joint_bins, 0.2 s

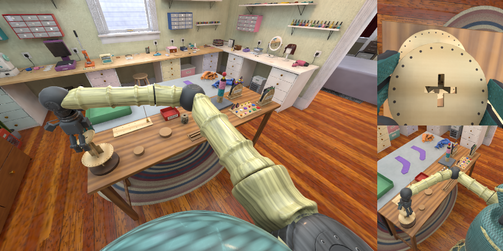R joints 93 0 96 88 87 89 -3, 661 317 207, 9 11 -99, 100 1 9, 102. Torso joints 592. Base. Camera 130 -25 667, 71 -22 -67, -30 -95 0

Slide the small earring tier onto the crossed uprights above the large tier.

128 128 127 129 128 128 128 205 128 128 128 128
